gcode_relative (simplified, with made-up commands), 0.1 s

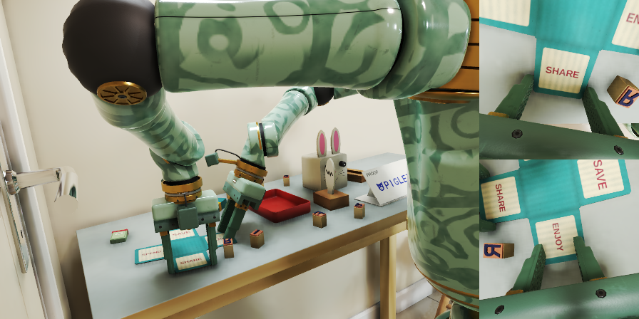R 493 121 16, 30 37 -88, 78 -63 0, 38. L 480 246 14, -2 2 -100, -67 -74 0, 65. Base. Camera 82 654 313, 55 -81 -21, -84 -54 -9

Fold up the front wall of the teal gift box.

T2 G91 G1 X1.2 Y-0.4 Z4.6 A0.0 B0.0 C0.0 S61.0
